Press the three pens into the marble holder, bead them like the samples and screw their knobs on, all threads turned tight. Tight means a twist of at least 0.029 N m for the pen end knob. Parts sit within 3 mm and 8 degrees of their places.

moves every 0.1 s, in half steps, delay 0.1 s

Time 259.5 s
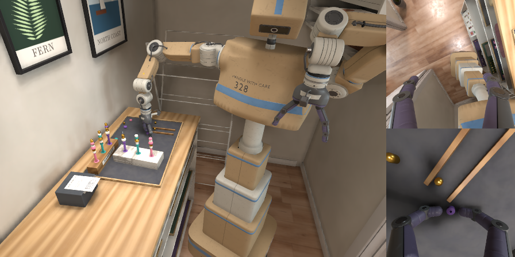C533 R443696539500600500548500412027t500478630i500522630e459583569 L587593402500600500418500557126t500575646i500426647e641523410

hold
Rt500503500i500495500
Ri500495500
Rt500503500i500495500
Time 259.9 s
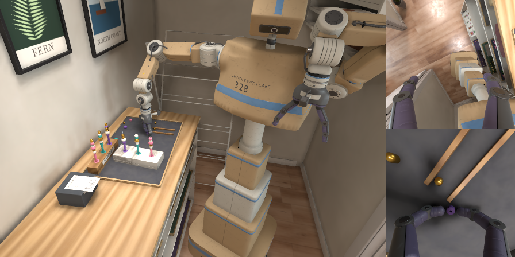C533 R443696539500600500548500412019t500481630i500517630e459583569 L587593402500600500418500557126t500575646i500426647e641523410

Rt500503500i500495500
Rt500503500
R504500500t500503500i500496500
Rt500504501i500496501
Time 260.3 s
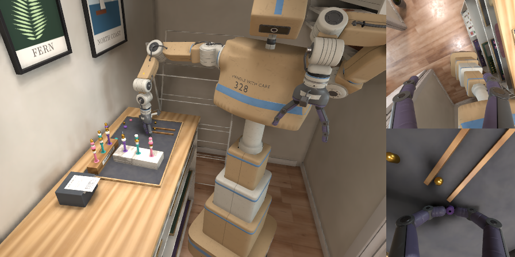C533 R443696538500600500548500412013t500484630i500513630e459583569 L587593402500600500418500557126t500575646i500426647e641523410

Rt500499500i500500501
Rt500501499i500497498
R502500502
R502490502t500503499i500496498
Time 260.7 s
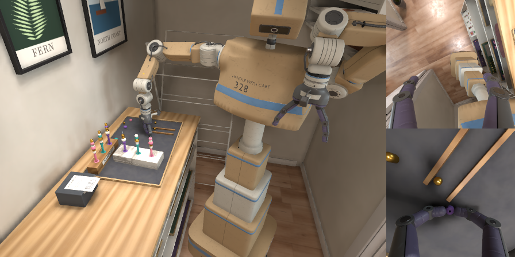C533 R443696538500600500548500412011t500484629i500512629e459583569 L587593402500600500418500557126t500575646i500426647e641523410

R502478498t500502500i500497499
R496458480
R489442459
R480436429500498500500
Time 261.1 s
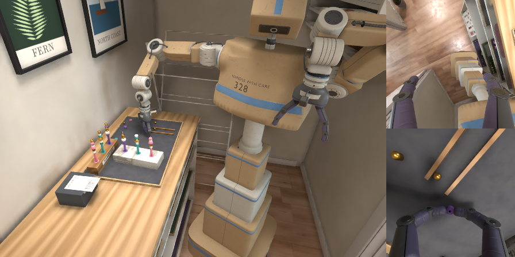C533 R441688534500600500548500412011t500484630i500512630e459581570 L587593402500600500418500557126t500575646i500426647e641523410

R471434406
R466432396500498500500
R465430392500496500500
R468430398
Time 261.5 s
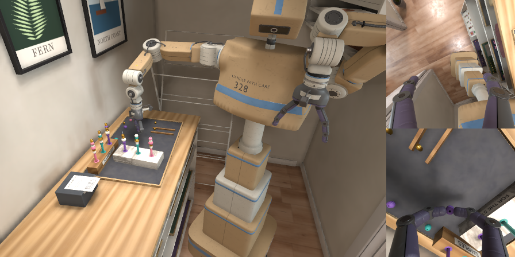C533 R433674512500600500550499414011t500484630i500512630e454578555 L587593401500600500418500557126t500575646i500426647e641523410

R468424396
R473422406500498500500e498454396
R475416412500496502500e506442395
R479430431
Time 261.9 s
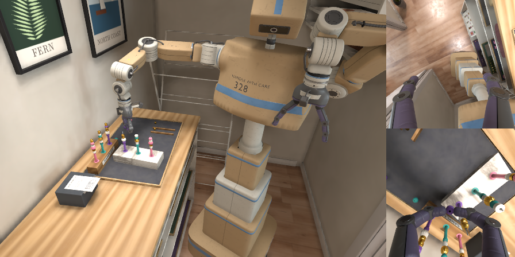C533 R427657491500600500552499415011t500484630i500512630e453569534 L587593402500600500418500557126t500575646i500426647e642523410

R486454453
R494482476
R499500492
R500504502
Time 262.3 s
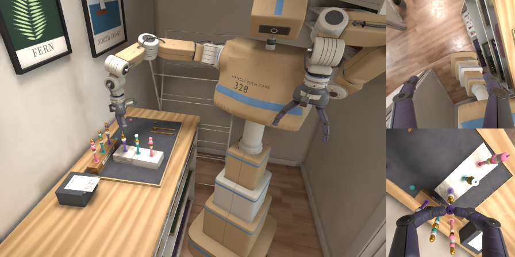C533 R424652484500600500552500415011t500484630i500512630e455567526 L587593402500600500418500557126t500575646i500426647e642523410

hold
R504498502
hold
hold
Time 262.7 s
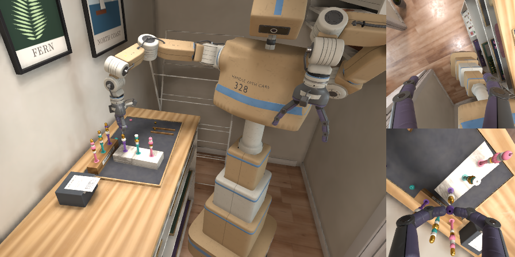C533 R424653484500600500552500415011t500484630i500512630e455567526 L587593402500600500418500557126t500575646i500426647e642523410

hold
hold
R506498504t500503499i500497500
hold
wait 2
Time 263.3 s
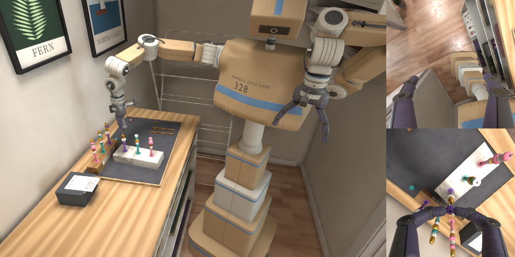C533 R424653484500600500552500415011t500485630i500513631e454567526 L587593402500600500418500557126t500575646i500426647e641523410

R504502500i500495498
R504508500
R504510500
R504508500
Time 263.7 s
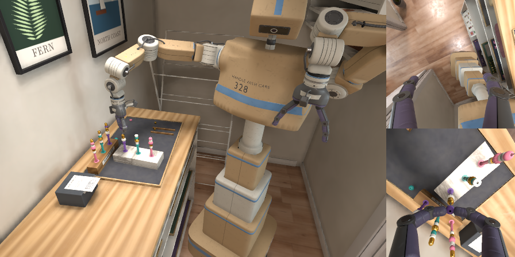C533 R424655484500600500552500415010t500485630i500512631e454568526 L587593402500600500418500557126t500575646i500426647e641523410

R504508502
R504508502
R504508502
R504506502
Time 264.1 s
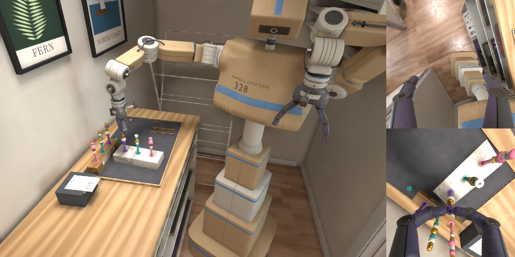C533 R424657484500600500552500415010t500485630i500512631e454570526 L587593402500600500418500557126t500575646i500426647e642523410

hold
hold
hold
Rt500501499i500498499
Rt500499500i500499500
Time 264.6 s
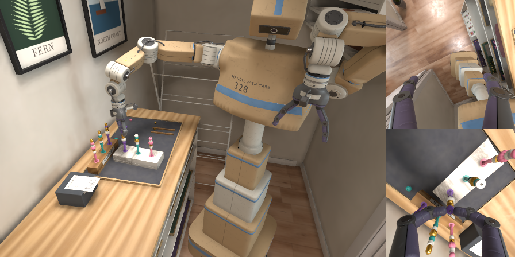C533 R424658484500600500552500415010t500485630i500512631e454570526 L587593402500600500418500557126t500575646i500426647e642523410

Rt500498500i500502500
Rt500496500i500504500
Rt500493500i500509499
Rt500496500i500507500
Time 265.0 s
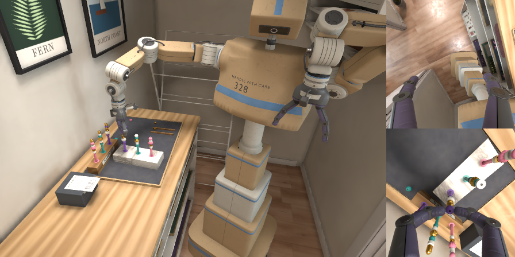C533 R424658484500600500552500415017t500482630i500515631e454570526 L587593402500600500418500557126t500575646i500426647e642523410

hold
hold
Rt500501500
hold
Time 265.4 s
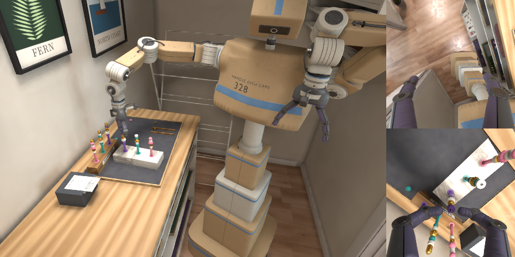C533 R424658484500600500552500415025t500478630i500520631e454570526 L587593402500600500418500557126t500575646i500426647e641523410

R502490502500498500500
R502482506500494500500
R500476522500482500500
R492474547500464500500
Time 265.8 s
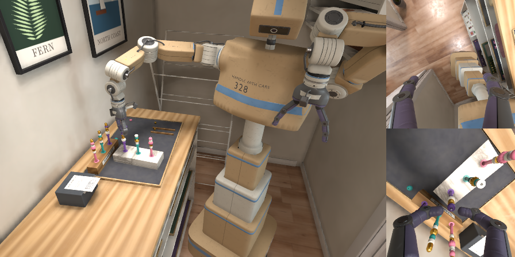C533 R424656485500600500556500417025t500479630i500521631e454568528 L587593402500600500418500557126t500575646i500426647e641523410

R484482572500444500500
R479498590500428500500
R478514598502418500500
R478528598502414500500
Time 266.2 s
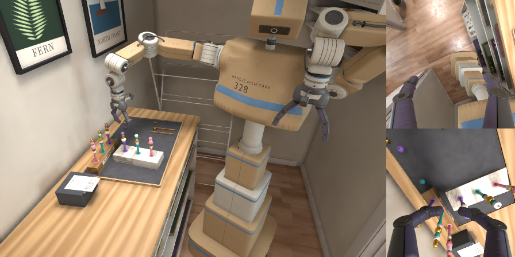C533 R419655501500600499587499450025t500479630i500521631e453567542 L587593402500600500418500557126t500575646i500426647e642523410

R477536594500416502500
R477540594500414502500e502528550
R477542596500412502500e503536544
R477542594500416502500e507534534
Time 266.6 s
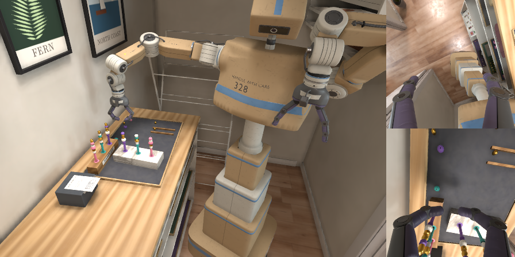C533 R414663522500600500599500512025t500479630i500521631e454573553 L587593402500600500418500557126t500575646i500426647e642523410

R477542596500414500500e504536524
R477540592500414500500e503534512
R477540594500414502500e504530506
R477540594500414502500e504534494
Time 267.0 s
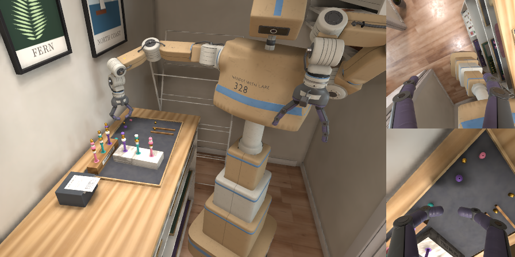C533 R408674543501600500572499569025t500479630i500521631e455580557 L587593402500600500418500557126t500575646i500426647e642523410

R479542590500418502500e501544482
R482542576500430502500e502552476
R486534555500450502500e506548479
R494522529500472502500e505536488
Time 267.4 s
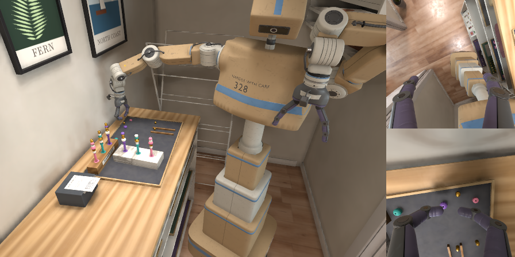C533 R403684561501600500524500597025t500479630i500521631e455590553 L587593402500600500418500557126t500575646i500426647e642523410

R501512512500486502500e503524492
R502502504
hold
hold
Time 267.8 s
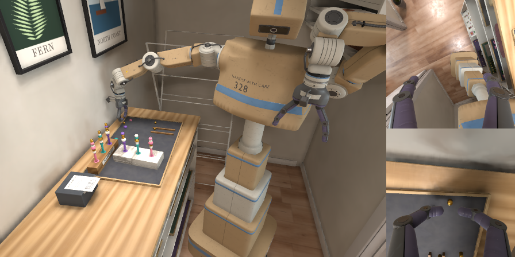C533 R402686564500600500514500599025t500479630i500521631e456593553 L587593402500600500418500557126t500575646i500426647e642523410

hold
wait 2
R506494500
hold
hold
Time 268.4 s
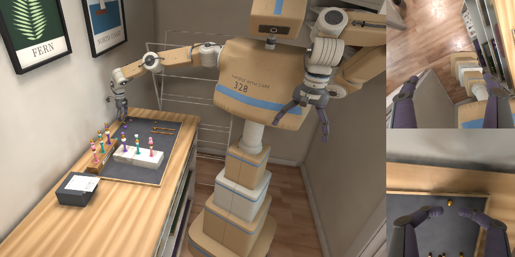C533 R402686564500600500515500599025t500479630i500521631e456592553 L587593402500600500418500557126t500575646i500426647e642523410

hold
R506504500
R506516500
R506522500
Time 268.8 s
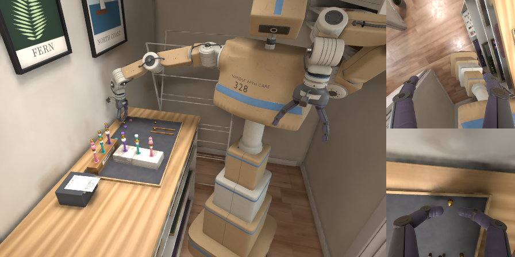C533 R402688564500600500515500599025t500479630i500521631e456594552 L587593402500600500418500557126t500575646i500426647e642523410

R506524498
R504518500
R504514500
hold
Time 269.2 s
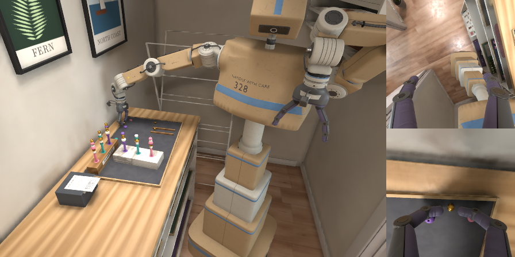C533 R402693563500600500515500599025t500479630i500521631e457600550 L587593402500600500418500557126t500575646i500426647e642523410

hold
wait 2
Rt500505500i500495500
hold
Ri500495500
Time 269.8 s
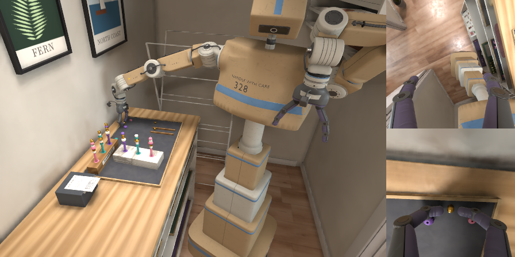C533 R402694563500600500515500599020t500482630i500519631e457600550 L587593402500600500418500557126t500575646i500426647e642523410

Rt500503500i500495500
Ri500495500
Rt500503500i500495500
Rt500503500i500495500
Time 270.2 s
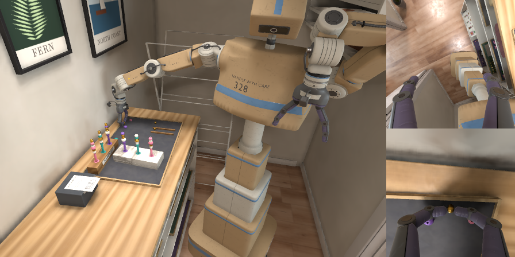C533 R402694563500600500515500599010t500486630i500513631e457600550 L587593402500600500418500557126t500575646i500426647e642523410

Rt500504500i500495500
Rt500500499i500498498
Rt500501498i500496497
R506492500
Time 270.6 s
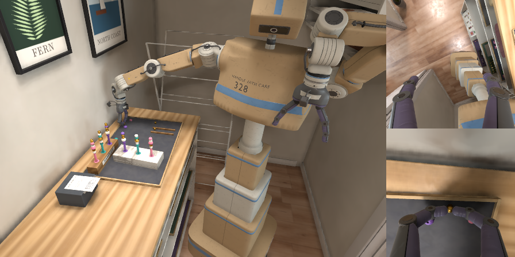C533 R402694563500600500515500599007t500486630i500510631e457600550 L587593402500600500418500557126t500575646i500426647e641523410

R506482500t500503498i500495498
R511470491500498500500
R524460472500492500500
R540460447500482500500
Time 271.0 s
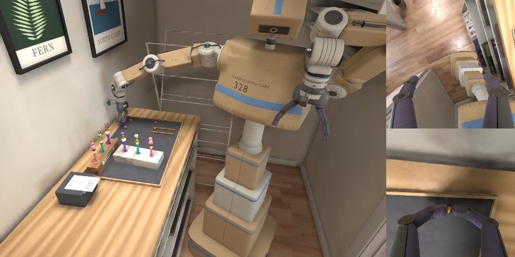C533 R404689560500600500512500599007t500486630i500510631e456591554 L587593402500600500418500557126t500575646i500426647e642523410

R558462421500472500500
R569466402500466500500
R572466394500464498500
R570466396500464498500
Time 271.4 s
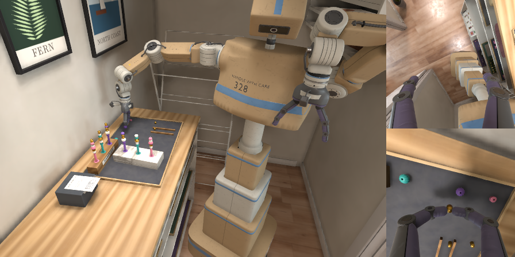C533 R417682541499600500489500599007t500486630i500510631e457581564 L587593402500600500418500557126t500575646i500426647e641523410

R570460396500464498500
R570452398500466498500
R568446400500466498500
R566444400500464498500
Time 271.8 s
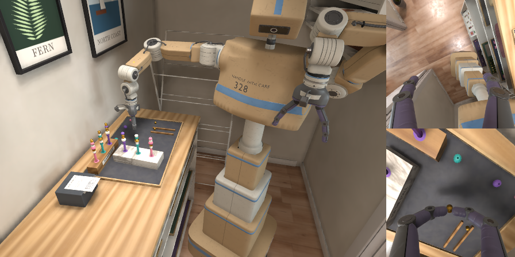C533 R431672518499600500462499593007t500486630i500510631e456578560 L587593402500600500418500557126t500575646i500426647e641523410

R565444403500464498500e487476439
R567444402500466498500e488470427
R569444402500466498500e492452418
R567444404500464498500e499448408
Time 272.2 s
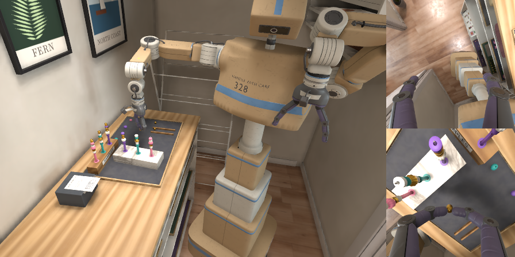C533 R445660496499600500439500579007t500486630i500510631e453571545 L587593402500600500418500557126t500575646i500426647e641523410

R563444407500466498500e507452405
R558454417500470498500e512456417
R545472436500476498500e514468429
R529490460500484498500
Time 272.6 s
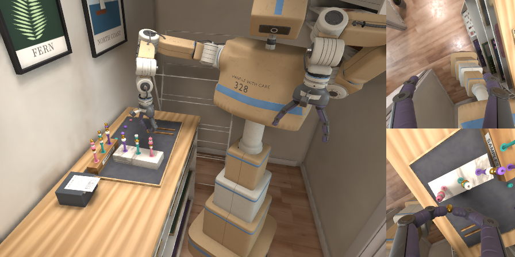C533 R457651479499600500423499563007t500486630i500510631e455561528 L587593401500600500418500557126t500575646i500426647e641523410

R515500483
R506504498
R502502502
hold
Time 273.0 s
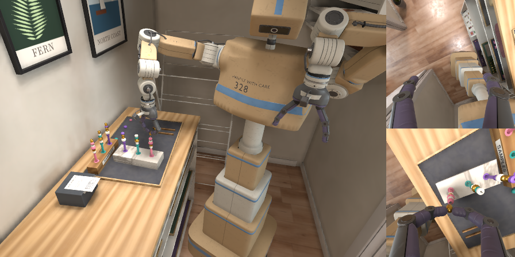C533 R459652476500600500421500561007t500486630i500510631e456561525 L587593402500600500418500557126t500575646i500426647e642523410

hold
hold
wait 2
R500498502
hold
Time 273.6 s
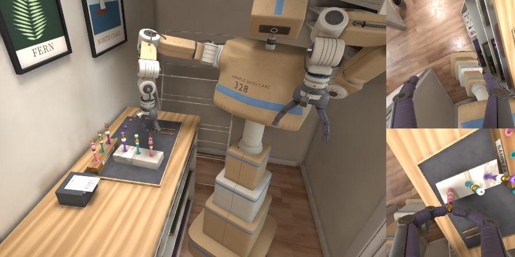C533 R458652476500600500421500561007t500486630i500510631e456561526 L587593402500600500418500557126t500575646i500426647e641523410

hold
R502498502
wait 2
R502502502
R500506502
R500508502
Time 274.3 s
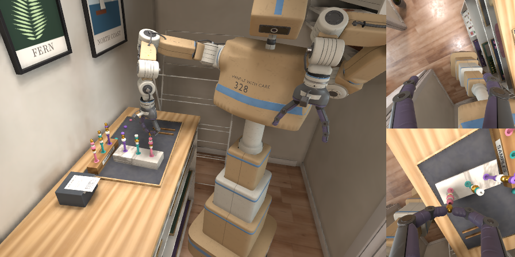C533 R458653476500600500421500561007t500486630i500510631e455562525 L587593402500600500418500557126t500575646i500426647e641523410

R502506502
R502504502
R502502502
R504502502
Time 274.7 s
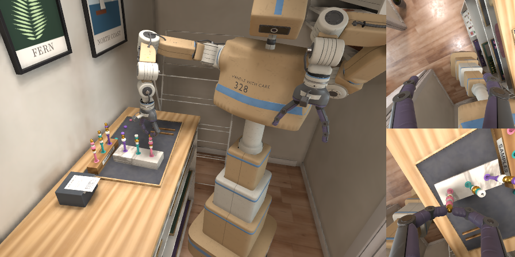C533 R458655476500600500421500561007t500486630i500510631e455563525 L587593402500600500418500557126t500575646i500426647e641523410

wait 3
Rt500509496i500488493
Rt500516490i500477483
Rt500523483i500468471
R502504502i500468470
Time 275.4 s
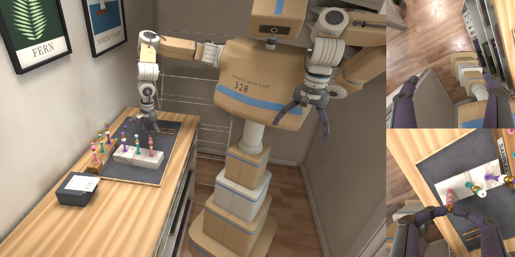C533 R458655476500600500421500561007t500487630i500510631e455563525 L587593401500600500418500557126t500575646i500426647e641523410

R502510502t500523482i500467470
R502518502
R502524504
R502530504
